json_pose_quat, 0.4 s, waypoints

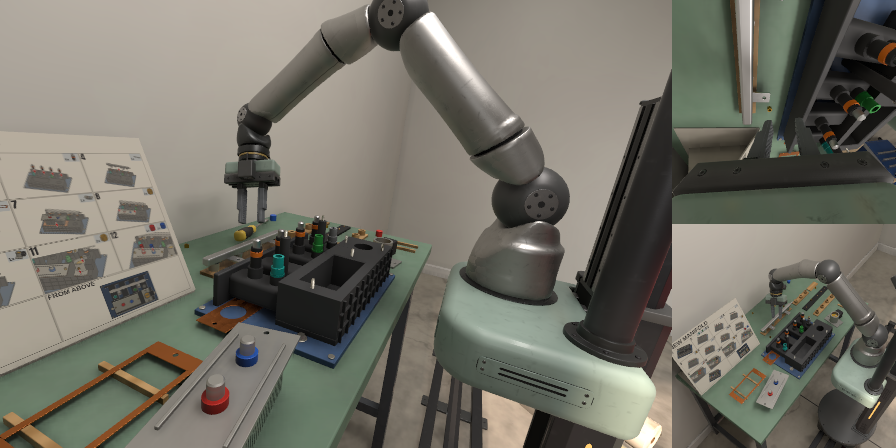R 552 87 122, -27 33 -90, -95 -27 18, 30. Base. Camera 135 655 311, 35 -90 -26, -91 -39 12
{"arm": {"position": [0.552, 0.087, 0.122], "rotation": [0.050, -0.768, 0.601, 0.213], "gripper": 0.030}, "base": [0.000, 0.000, 0.000]}

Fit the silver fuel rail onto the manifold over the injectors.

{"arm": {"position": [0.598, 0.032, 0.084], "rotation": [-0.002, -0.713, 0.701, 0.012]}}
